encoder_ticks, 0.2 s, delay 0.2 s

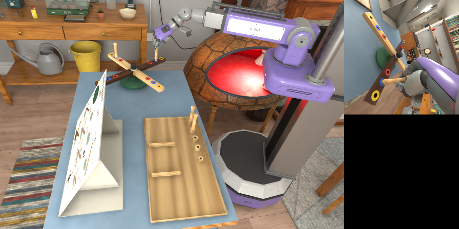R joints 1 91 68 25 -52 -72, 742 42 159, 35 -21 -91, 59 81 3, 0, tips 16 42 122, 15 66 123, 7 33 70, -8 29 64, -17 31 57. Torso joints 640. Camera 427 1177 730, 13 -73 -67, -97 -24 8
2064,3087,68,2332,1460,1231,0,16,42,122,15,66,123,7,33,70,-8,29,64,-17,31,57,640

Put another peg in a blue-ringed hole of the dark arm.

2064,3075,68,2337,1471,1224,0,16,46,120,15,61,122,7,33,70,-8,29,63,-16,31,57,640
